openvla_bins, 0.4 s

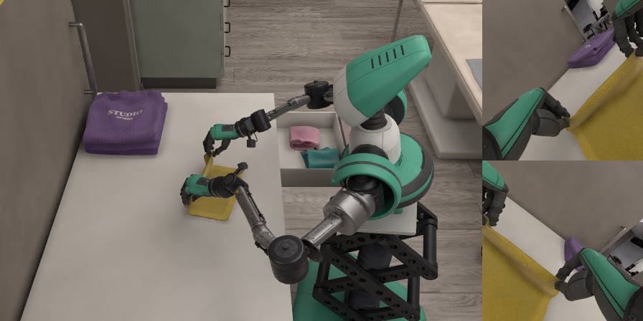R -105 -27 1903, -38 67 64, -92 -33 -21, 1, tips 15 36 125, 21 51 126, 9 54 127, -13 47 121, -28 49 110. L -160 118 1759, -33 58 74, 83 56 -7, 0, tips 14 -40 125, 22 -54 127, 2 -51 126, -12 -47 121, -27 -49 110. Base. Camera 2139, 1 -74 -67

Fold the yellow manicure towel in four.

154 137 127 131 112 146 0 128 128 128 128 128 128 128 128 128 128 128 128 128 128 128 150 136 127 139 115 145 0 128 128 128 128 128 128 128 128 128 128 128 128 128 128 128 128 128 128
